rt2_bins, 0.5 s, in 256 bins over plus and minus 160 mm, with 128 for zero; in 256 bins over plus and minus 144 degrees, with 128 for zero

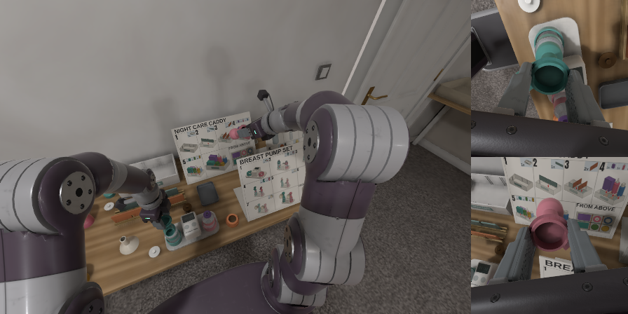R 502 -271 399, 72 26 -64, 34 -94 1, 42. L 394 92 188, 0 0 -100, 92 -40 0, 42. Base. Camera 17 -32 811, 65 -26 -71, -38 -93 0

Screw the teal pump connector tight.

0 128 128 128 128 128 128 167 128 128 128 128 128 118 168 128 128 128
